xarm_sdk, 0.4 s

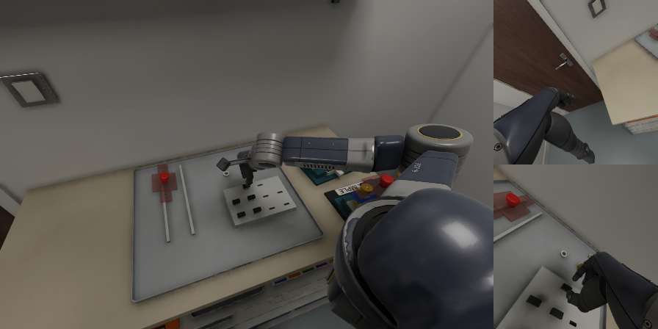R 502 -320 73, 0 0 -100, 96 -27 0, 10, tips 15 29 124, 15 65 125, 7 43 74, -10 40 66, -22 39 59. L 368 451 346, 0 0 -100, -100 0 0, 96, tips 15 12 123, 21 -106 124, 4 -106 125, -13 -107 122, -28 -104 102. Base. Head -34 44. Camera 100 -46 607, 59 -41 -70, -57 -83 0
right.set_servo_cartesian([501.8, -319.5, 73.4, 179.9, -0.1, 74.6])
right.set_gripper_position(90)
right.move_thumb(15.2, 28.9, 123.8)
right.move_index(15.1, 64.9, 125.4)
right.move_middle(6.7, 43.1, 73.6)
right.move_ring(-9.8, 40.0, 65.9)
right.move_little(-21.5, 39.0, 59.5)
left.set_servo_cartesian([367.8, 451.2, 346.2, 179.8, -0.1, -90.0])
left.set_gripper_position(850)
left.move_thumb(15.1, 12.0, 123.1)
left.move_index(21.1, -105.7, 124.2)
left.move_middle(4.0, -106.2, 125.3)
left.move_ring(-12.5, -106.9, 121.5)
left.move_little(-28.1, -104.4, 102.2)
base.move(0.0, 0.0, 0.0)
head.move(-34.4, 44.0)

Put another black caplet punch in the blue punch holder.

right.set_servo_cartesian([501.6, -319.8, 52.3, 180.0, -0.1, 75.6])
right.set_gripper_position(93)
right.move_thumb(15.0, 28.8, 123.8)
right.move_index(15.5, 65.4, 125.5)
right.move_middle(6.6, 43.3, 73.0)
right.move_ring(-9.8, 40.6, 65.6)
right.move_little(-21.7, 39.0, 59.2)
left.set_servo_cartesian([367.6, 451.0, 346.3, 179.9, -0.1, -90.0])
base.move(-0.1, -0.1, 0.0)
